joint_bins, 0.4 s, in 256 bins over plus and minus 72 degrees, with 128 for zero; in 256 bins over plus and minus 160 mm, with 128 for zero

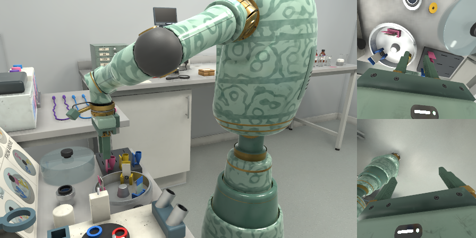R joints 84 12 85 119 52 125 6, 185 -570 290, 0 0 -100, 0 -100 0, 110. L joints 40 77 -60 109 94 -84 108, 361 427 120, 2 3 -100, 78 -63 0, 38. Torso joints 399. Base. Camera -139 1014 483, 38 -86 -33, -91 -41 1

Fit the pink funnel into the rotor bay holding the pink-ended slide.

128 128 128 128 128 128 128 255 134 109 124 121 121 119 139 87 127 128 128 128
